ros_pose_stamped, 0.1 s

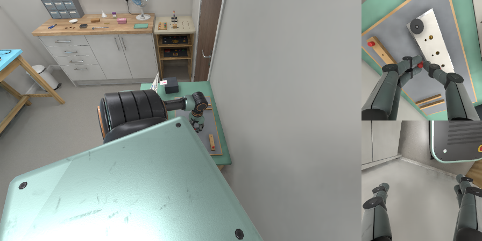R 184 -265 628, 3 -4 -100, 2 100 -4, 126, tips 0 -75 146, 12 74 147, -12 74 147. L 354 444 970, 1 0 -100, -58 82 0, 1, tips 0 11 145, 12 -8 146, -12 -7 147. Base. Head 65 54. Camera 82 69 1682, 25 53 -81, 90 -43 0
right_pose: {position: {x: 0.1839, y: -0.2651, z: 0.6277}, orientation: {x: 0.010, y: 1.000, z: -0.018, w: 0.016}}
right_gripper: {position: 0.1261}
right_thumb: {thumb_x: 0.0000, thumb_y: -0.0749, thumb_z: 0.1456}
right_index: {index_x: 0.0115, index_y: 0.0736, index_z: 0.1467}
right_middle: {middle_x: -0.0115, middle_y: 0.0736, middle_z: 0.1467}
left_pose: {position: {x: 0.3543, y: 0.4436, z: 0.9703}, orientation: {x: -0.304, y: 0.953, z: 0.000, w: 0.003}}
left_gripper: {position: 0.0011}
left_thumb: {thumb_x: 0.0000, thumb_y: 0.0106, thumb_z: 0.1454}
left_index: {index_x: 0.0115, index_y: -0.0078, index_z: 0.1464}
left_middle: {middle_x: -0.0115, middle_y: -0.0074, middle_z: 0.1471}
base: {forward: 0.0000, left: 0.0000, turn_left: 0.000}
head: {pan: 1.129, tilt: 0.943}

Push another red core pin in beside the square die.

right_pose: {position: {x: 0.1841, y: -0.2656, z: 0.6274}, orientation: {x: 0.010, y: 1.000, z: -0.018, w: 0.016}}
left_pose: {position: {x: 0.3369, y: 0.4623, z: 0.9654}, orientation: {x: -0.304, y: 0.953, z: -0.001, w: 0.002}}
left_gripper: {position: 0.0000}
left_thumb: {thumb_x: 0.0000, thumb_y: 0.0073, thumb_z: 0.1439}
left_index: {index_x: 0.0115, index_y: -0.0054, index_z: 0.1453}
left_middle: {middle_x: -0.0115, middle_y: -0.0034, middle_z: 0.1458}
base: {forward: 0.0001, left: 0.0000, turn_left: 0.000}
